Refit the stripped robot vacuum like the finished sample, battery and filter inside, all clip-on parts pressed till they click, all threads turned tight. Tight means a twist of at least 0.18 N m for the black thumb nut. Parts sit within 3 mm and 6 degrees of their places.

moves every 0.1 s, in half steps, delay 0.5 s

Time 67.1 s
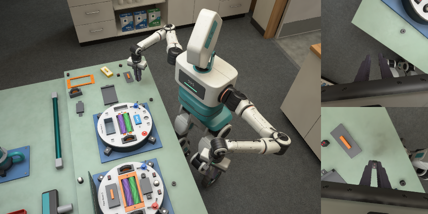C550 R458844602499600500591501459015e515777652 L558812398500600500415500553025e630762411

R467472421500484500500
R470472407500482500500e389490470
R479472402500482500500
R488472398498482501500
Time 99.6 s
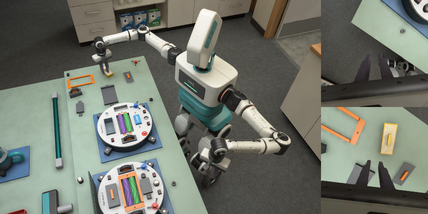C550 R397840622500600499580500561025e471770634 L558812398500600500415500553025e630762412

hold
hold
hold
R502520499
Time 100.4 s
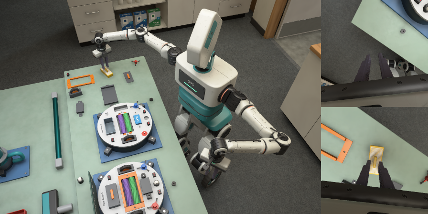C550 R394847638500600500577500563025e469770632 L558812398500600500415500553025e630762411

hold
hold
R500500500500500500496
R500500500
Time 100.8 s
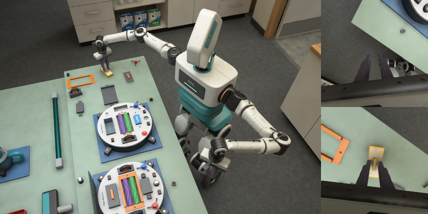C550 R395854638500600500577500564025e467771631 L558812398500600500415500553025e630762411

hold
hold
R500500500500500500496
hold
R500500500500500500496
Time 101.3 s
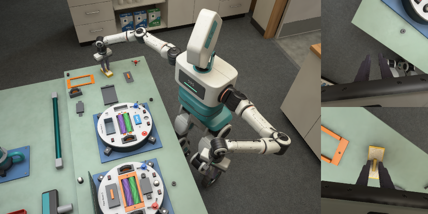C550 R395855638500600500577500564025e468771631 L558812398500600500415500553025e630762411

hold
R500500500500500500497
hold
R500500500500500500497
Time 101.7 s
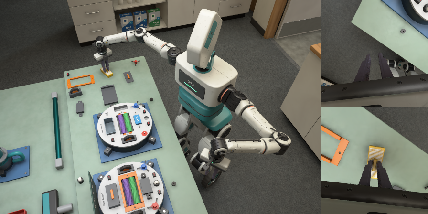C550 R395855638500600500577500564017e468771631 L558812398500600500415500553025e630762411

hold
R500496500
R500482500
R500466500
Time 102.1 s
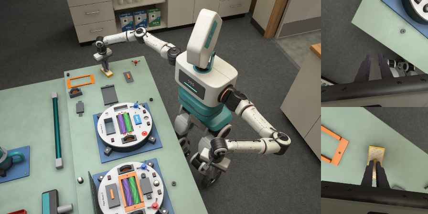C550 R395855638500600500577500564010e468771631 L558812398500600500415500553025e630762411

R499448498
R500440500
R501450502
R500468500
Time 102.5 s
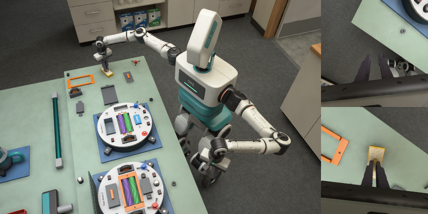C550 R395854638500600500577500564009e468771632 L558812398500600500415500553025e630762411

R499486498
hold
R500500500
hold
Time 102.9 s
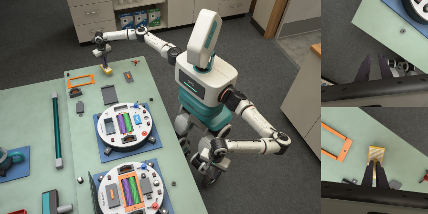C550 R395842638500600500577500564009e470769633 L558812398500600500415500553025e630762411

R501498494
R506496470500502500500
R509492441500506500500
R513488417500508500500
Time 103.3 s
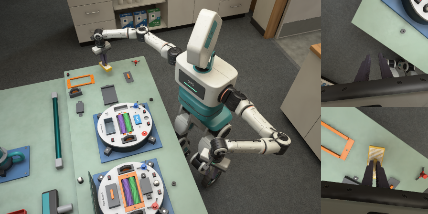C550 R395840638500600500577500564009e469769633 L558812398500600500415500553025e630762411

R517486405500508500500
R518486400500508500500
R517486398499508498500
R516486396499508498500
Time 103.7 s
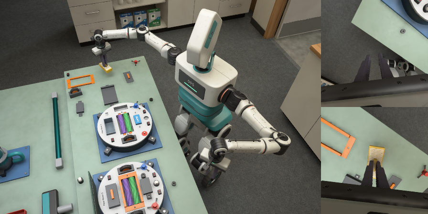C550 R395839633500600500578500563009e470769634 L558812399500600500415500553025e630762411

R516486396500508500500
R519486397499508498500
R517484398497508499500
R517484398498508501500
